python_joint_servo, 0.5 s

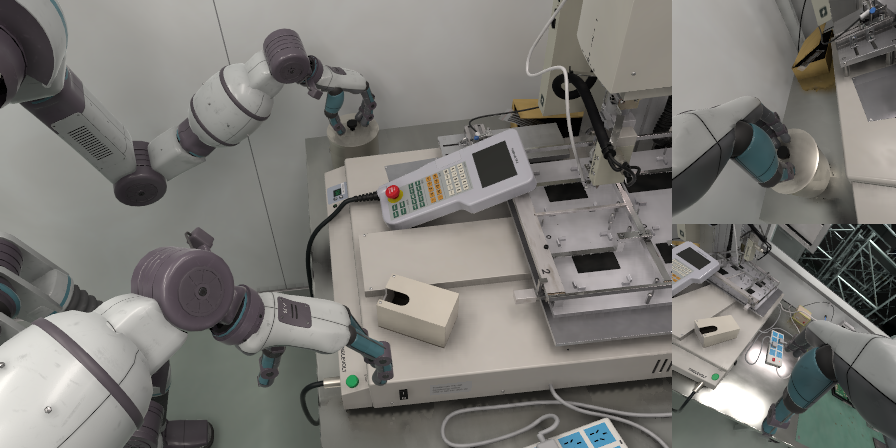R joints 85 88 -65 136 -120 67 -126, 539 -366 1092, 1 -1 -100, 100 0 1, 119, tips 21 -14 152, 30 130 154, 6 130 155. L joints 25 13 11 120 -1 -91 21, 619 397 870, 2 0 -100, -87 -50 -2, 37, tips 21 -30 153, 34 -87 154, 9 -87 154. Torso joints 504. Camera 603 -809 1835, -3 68 -73, 99 -6 -10
right.servo_j([1.483, 1.540, -1.135, 2.379, -2.092, 1.168, -2.206])
right.gripper.move(0.119)
right.move_thumb(0.021, -0.014, 0.152)
right.move_index(0.030, 0.130, 0.154)
right.move_middle(0.006, 0.130, 0.155)
left.servo_j([0.438, 0.229, 0.188, 2.086, -0.016, -1.592, 0.372])
left.gripper.move(0.037)
left.move_thumb(0.021, -0.030, 0.153)
left.move_index(0.034, -0.087, 0.154)
left.move_middle(0.009, -0.087, 0.154)
torso.move(0.504)

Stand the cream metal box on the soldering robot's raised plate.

right.servo_j([1.483, 1.541, -1.135, 2.379, -2.092, 1.167, -2.206])
left.servo_j([0.468, 0.230, 0.189, 2.132, -0.013, -1.637, 0.372])
left.gripper.move(0.043)
left.move_thumb(0.021, -0.025, 0.153)
left.move_index(0.034, -0.090, 0.154)
left.move_middle(0.009, -0.091, 0.154)
